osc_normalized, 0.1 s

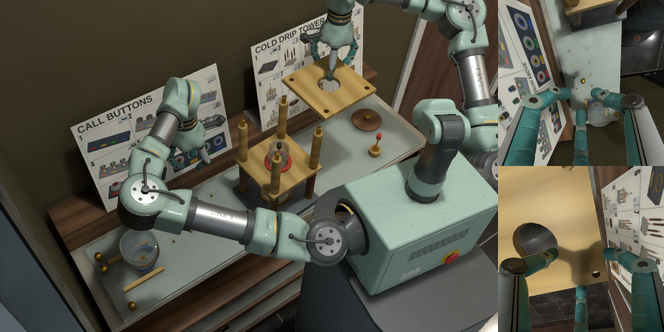R 510 -76 390, 0 0 -100, 83 -55 0, 73, tips 0 -46 146, 39 22 146, -37 22 146. L 442 364 273, 0 0 -100, -86 -52 0, 36, tips 0 26 146, 22 -13 146, -22 -13 146. Base. Camera -392 571 1345, 56 -25 -79, -41 -91 0

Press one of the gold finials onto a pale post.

[-0.039, 0.162, 0.006, -0.004, -0.003, 0.010, 0.19, 0.000, 0.000, 0.000, 0.000, 0.000, 0.000, 0.000, 0.000, 0.000, -0.009, 0.086, -0.136, 0.000, 0.000, 0.000, 0.50, 0.000, 0.000, 0.000, 0.000, 0.000, 0.000, 0.000, 0.000, 0.000, 0.000, 0.000, 0.000]
